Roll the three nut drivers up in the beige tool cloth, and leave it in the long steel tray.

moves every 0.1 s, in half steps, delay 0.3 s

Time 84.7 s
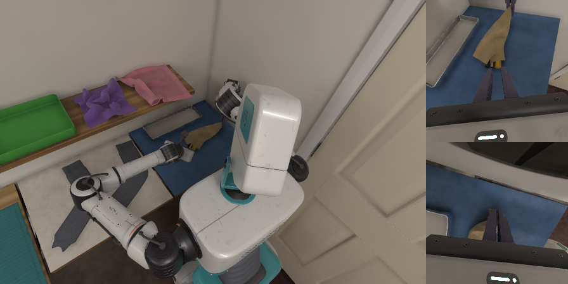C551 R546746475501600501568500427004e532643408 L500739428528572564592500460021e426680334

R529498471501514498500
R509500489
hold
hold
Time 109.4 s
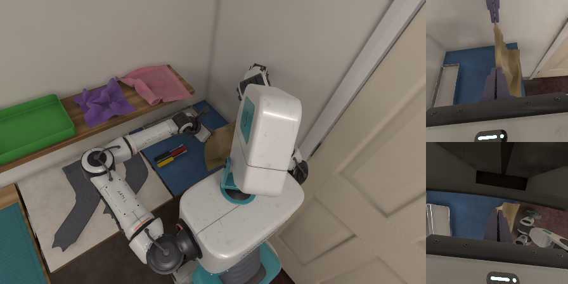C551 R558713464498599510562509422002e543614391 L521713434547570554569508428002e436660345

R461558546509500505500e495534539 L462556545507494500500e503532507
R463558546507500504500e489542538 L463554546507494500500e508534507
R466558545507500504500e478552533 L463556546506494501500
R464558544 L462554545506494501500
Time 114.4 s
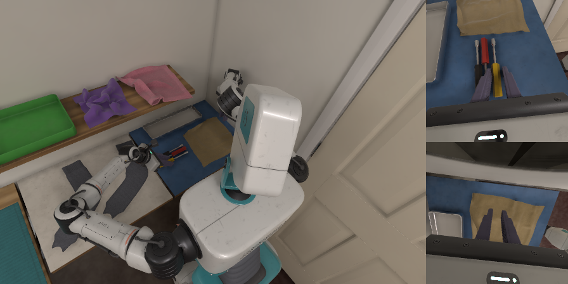C551 R542733479500600500559501419021e533641408 L478752417553574541562500421026e419686319

hold
L515468507
L533440515
L561452527500502500500e514468546
L583484536500504500500
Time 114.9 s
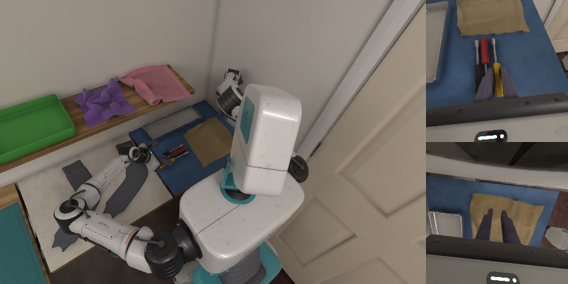C551 R541733479500600500559500419021e533641408 L479750417553574541562500421020e419685319

L594500542500504500500
L595500543501504498500
L593498544
L594500542500504500500
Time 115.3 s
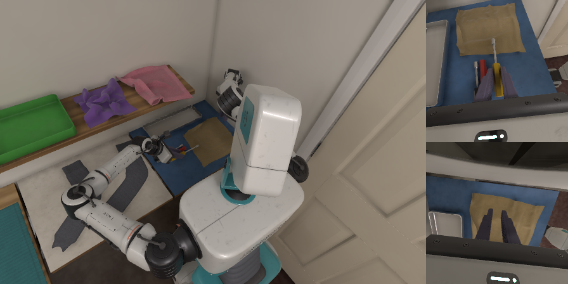C551 R542733479500600500559500419021e533641408 L496744424554575540560500420020e425681332

L594500542
L592500541502504501500
L588504541
L579514536501502498500
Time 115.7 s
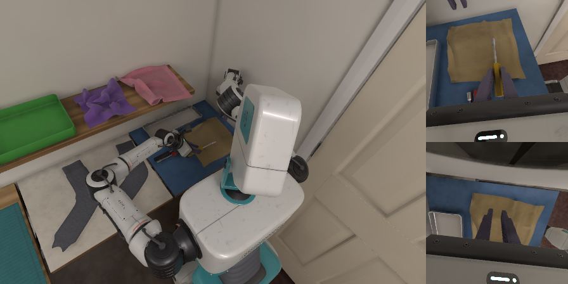C551 R542733479500600500559501419021e533641408 L519744434555575538557499418020e438682346

L548532522
L516544508500500500504
L500530500
L498512499502500501510
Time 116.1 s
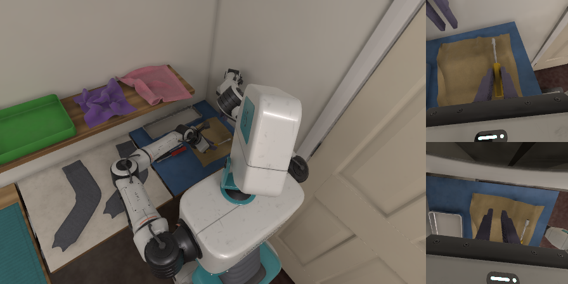C551 R542733479500600500559501419021e533641408 L533749440556574537556500417020e451685356

L497502501500500500508
hold
L500502500500500500500
hold
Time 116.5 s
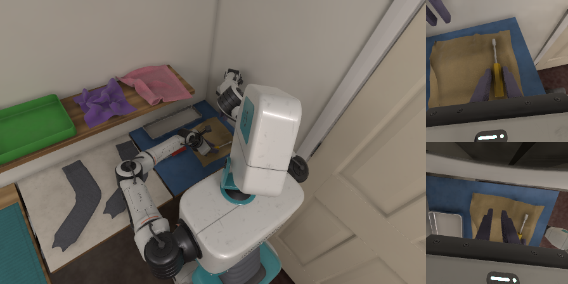C551 R542733478500600500559501419021e533641408 L533752440556574537555500417030e452687356

hold
hold
hold
hold
hold
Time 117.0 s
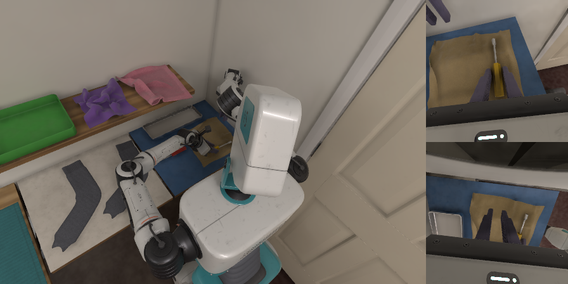C551 R542733479500600500559501419021e533641408 L533752440556574537555500417030e452687356

hold
L475470492
L448446483501498498500
L422458479
L407486477501496498500e436492450
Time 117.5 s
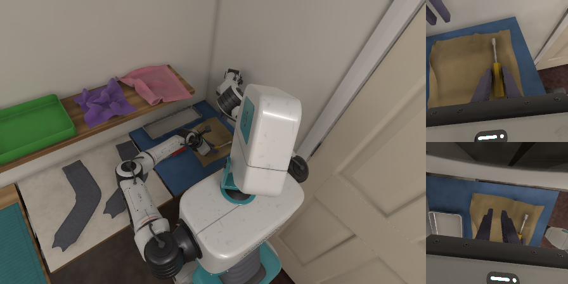C551 R542734479500600500559501419021e533641408 L531750440556574537556500417028e450686355

L399498477502496497500e440504445
L399500477502496497500e444510441
L399502477502496497500e452510443
L398500479502496497500
